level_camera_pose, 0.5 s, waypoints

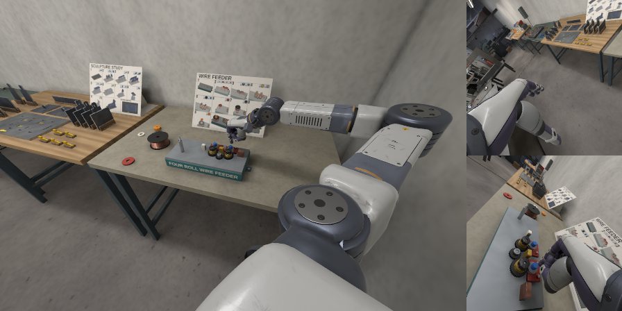R -4 398 574, -18 97 13, -79 -22 57, 0, tips 22 45 81, 17 48 124, 6 44 74, -10 40 67, -22 39 60. L -591 -69 -114, 0 100 0, 81 0 -58, 96, tips 15 12 123, 21 -106 124, 4 -106 125, -13 -107 122, -28 -104 102. Base. Head -55 40. Camera 505, 0 64 77, 100 0 0
R499599394482597513421478557000t500500500i500500500m500500500r500500500l500500500 L352483222500600500581500442096t500500500i500500500m500500500r500500500l500500500 B500500500 E500500

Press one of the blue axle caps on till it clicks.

R499603393t500499500i500501501m500499500
